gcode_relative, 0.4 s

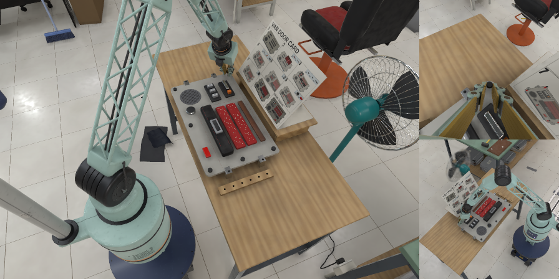R 544 -661 89, 29 -29 -91, -71 -71 0, 18. Base. Camera -444 -176 1036, 53 -21 -82, -36 -93 0

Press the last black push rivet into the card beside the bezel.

G91 G1 X-1.3 Y0.5 Z-1.3 A0.0 B0.0 C0.0 S8.0
